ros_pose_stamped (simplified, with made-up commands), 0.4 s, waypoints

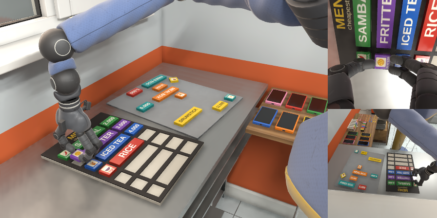R 511 -678 42, -1 -5 -100, -70 71 -3, 32, tips 0 -28 158, 15 26 160, -15 26 160. Base. Camera 494 177 661, -26 -83 -49, -95 30 0
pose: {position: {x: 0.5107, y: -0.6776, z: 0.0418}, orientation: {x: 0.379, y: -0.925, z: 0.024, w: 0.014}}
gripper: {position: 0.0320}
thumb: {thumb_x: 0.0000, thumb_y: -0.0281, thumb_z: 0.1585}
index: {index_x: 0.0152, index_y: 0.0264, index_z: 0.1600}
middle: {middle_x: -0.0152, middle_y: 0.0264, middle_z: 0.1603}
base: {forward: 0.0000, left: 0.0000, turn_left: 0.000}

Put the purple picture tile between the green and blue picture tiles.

pose: {position: {x: 0.5107, y: -0.6776, z: 0.0278}, orientation: {x: 0.378, y: -0.925, z: 0.021, w: 0.016}}
gripper: {position: 0.0169}
thumb: {thumb_x: 0.0000, thumb_y: -0.0225, thumb_z: 0.1561}
index: {index_x: 0.0152, index_y: 0.0222, index_z: 0.1579}
middle: {middle_x: -0.0152, middle_y: 0.0222, middle_z: 0.1588}
base: {forward: -0.0001, left: 0.0000, turn_left: -0.001}
